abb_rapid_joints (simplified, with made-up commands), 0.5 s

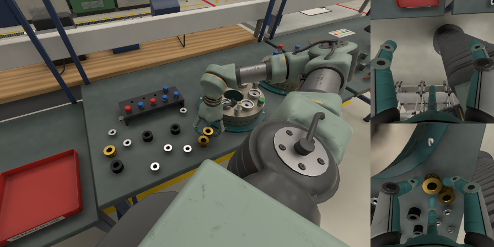R joints 99 97 -121 124 -129 86 68, 270 -483 29, 0 0 -100, -44 90 0, 49, tips 0 -32 147, 28 16 147, -28 16 147. L joints 117 34 -78 117 -103 128 -47, 356 127 364, 0 0 -100, 0 -100 0, 142, tips 0 82 147, 71 -41 147, -71 -41 147. Torso joints 418. Base. Head -53 49. Camera 71 -65 583, 40 -53 -75, -80 -60 0
T_ROB_R: MoveAbsJ [98.7,97.1,-120.6,123.6,-128.7,86.4,67.9], v10, fine, tool0;
T_ROB_R: g_MoveTo 49.0;
T_ROB_R: Set_thumb [0.0,-32.4,146.8];
T_ROB_R: Set_index [27.9,16.3,146.7];
T_ROB_R: Set_middle [-28.5,16.3,146.7];
T_ROB_L: MoveAbsJ [117.2,33.9,-78.3,116.8,-102.8,128.1,-46.8], v10, fine, tool0;
T_ROB_L: g_MoveTo 142.1;
T_ROB_L: Set_thumb [0.0,82.0,146.6];
T_ROB_L: Set_index [71.1,-41.0,146.5];
T_ROB_L: Set_middle [-71.1,-41.0,146.5];
Set_torso [417.5];
Set_base [0.0,0.0,0.0];
Set_head [-53.0,48.6];

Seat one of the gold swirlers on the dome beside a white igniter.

T_ROB_R: MoveAbsJ [97.7,96.6,-122.1,123.1,-128.9,82.7,69.9], v30, fine, tool0;
T_ROB_R: g_MoveTo 23.9;
T_ROB_R: Set_thumb [0.0,-25.5,145.9];
T_ROB_R: Set_index [21.8,12.4,146.7];
T_ROB_R: Set_middle [-21.7,12.5,145.9];
Set_base [0.0,-0.1,0.0];
